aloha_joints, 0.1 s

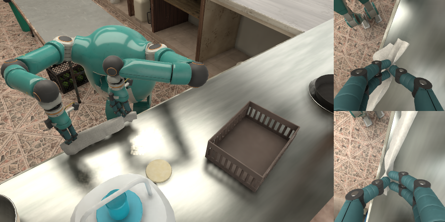R joints 126 39 -70 71 100 -103 -1, 560 -26 90, 0 -1 -100, 45 89 -1, 0, tips 0 -7 144, 12 6 146, -12 6 145. L joints 123 70 -65 120 -66 99 145, 401 139 91, 0 0 -100, 45 90 0, 0, tips 0 8 146, 12 -5 147, -12 -4 148. Torso joints 386. Camera 1063 426 816, -69 -11 -71, -15 99 0
[2.151, 1.214, -1.136, 2.091, -1.156, 1.723, 2.528, 0.00, 0.000, 0.008, 0.146, 0.012, -0.005, 0.147, -0.012, -0.004, 0.148, 2.203, 0.676, -1.215, 1.236, 1.746, -1.800, -0.022, 0.00, 0.000, -0.007, 0.144, 0.012, 0.006, 0.146, -0.012, 0.006, 0.145, 0.386]

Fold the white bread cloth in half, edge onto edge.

[2.183, 1.162, -1.139, 2.135, -1.124, 1.700, 2.703, 0.00, 0.000, -0.002, 0.142, 0.012, 0.003, 0.144, -0.012, 0.004, 0.144, 2.172, 0.773, -1.187, 1.400, 1.769, -1.807, -0.019, 0.00, 0.000, -0.005, 0.143, 0.012, 0.004, 0.145, -0.012, 0.004, 0.145, 0.385]
